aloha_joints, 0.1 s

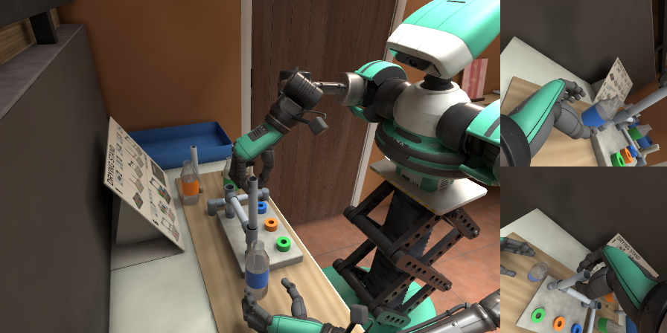R joints 105 9 -78 76 58 -92 64, 594 46 266, 0 -5 -100, 100 -4 0, 15, tips 14 29 124, 24 59 125, 6 59 125, -10 42 58, -21 41 53. L joints 82 51 -111 67 37 47 131, 612 179 90, -3 -100 -8, -100 4 0, 68, tips 15 -5 124, 21 -88 125, 3 -88 125, -13 -88 122, -27 -91 109. Torso joints 226. Camera 812 553 639, -33 -79 -51, -92 38 1
[1.439, 0.883, -1.940, 1.169, 0.642, 0.817, 2.281, 0.71, 0.015, -0.005, 0.124, 0.021, -0.088, 0.125, 0.003, -0.088, 0.125, -0.013, -0.088, 0.122, -0.027, -0.091, 0.109, 1.826, 0.159, -1.364, 1.323, 1.006, -1.597, 1.118, 0.16, 0.014, 0.029, 0.124, 0.024, 0.059, 0.125, 0.006, 0.059, 0.125, -0.010, 0.042, 0.058, -0.021, 0.041, 0.053, 0.226]

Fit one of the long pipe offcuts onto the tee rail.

[1.439, 0.883, -1.940, 1.170, 0.642, 0.817, 2.282, 0.71, 0.015, -0.004, 0.124, 0.021, -0.089, 0.125, 0.004, -0.088, 0.125, -0.013, -0.089, 0.122, -0.027, -0.090, 0.108, 1.819, 0.162, -1.367, 1.328, 1.004, -1.595, 1.122, 0.00, 0.015, 0.035, 0.123, 0.024, 0.056, 0.125, 0.006, 0.058, 0.124, -0.010, 0.042, 0.061, -0.021, 0.040, 0.054, 0.226]
